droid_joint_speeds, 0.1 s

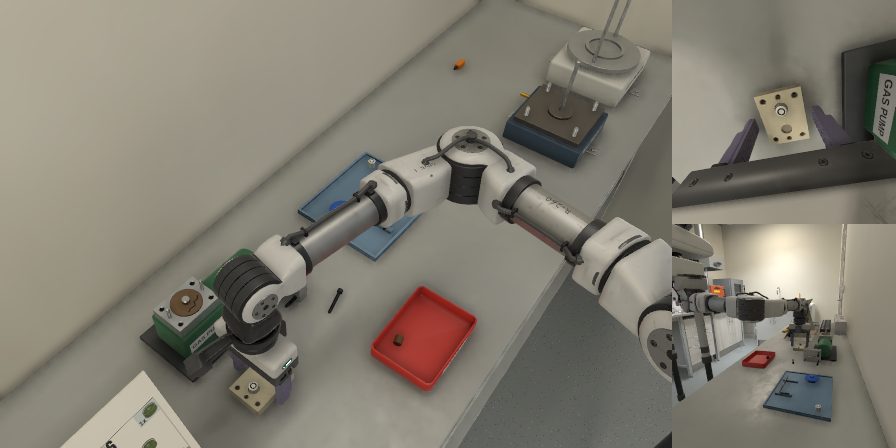R joints 25 85 -92 101 85 -89 -10, 699 223 26, -1 0 -100, 100 -7 -1, 75. Torso joints 607. Base. Camera 379 533 866, 36 -55 -75, -82 -57 3

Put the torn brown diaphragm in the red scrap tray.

[-0.01, 0.15, 0.23, 0.00, 0.19, -0.20, 0.00, 0.32, 0.000, 0.000, 0.000, 0.00]
